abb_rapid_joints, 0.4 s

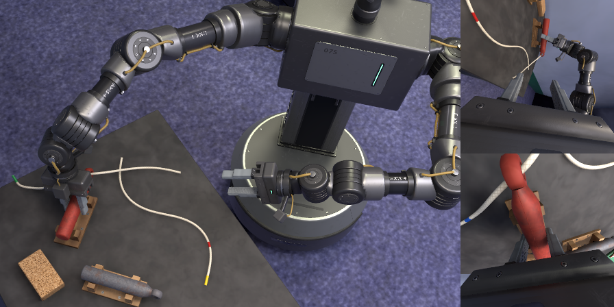R joints -64 133 36 45 -56 46 102, 624 -617 60, 27 17 -95, 5 98 20, 35. L joints 91 3 -90 88 -19 3 -9, 518 -249 158, 4 -94 -33, -14 -33 93, 56. Torso joints 560. Camera 1231 -226 1524, -50 -2 -86, -19 98 8
T_ROB_R: MoveAbsJ [-64.2,132.7,35.7,45.2,-55.9,46.4,102.5], vmax, fine, tool0;
T_ROB_R: g_MoveTo 34.6;
T_ROB_L: MoveAbsJ [90.9,3.2,-89.9,88.1,-19.1,2.6,-8.7], vmax, fine, tool0;
T_ROB_L: g_MoveTo 55.7;
Set_torso [559.6];

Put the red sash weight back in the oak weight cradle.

T_ROB_R: MoveAbsJ [-64.4,131.8,33.6,46.6,-50.9,48.2,106.0], vmax, fine, tool0;
T_ROB_R: g_MoveTo 0.0;
T_ROB_L: MoveAbsJ [91.0,3.4,-89.8,88.6,-19.1,2.3,-8.6], vmax, fine, tool0;
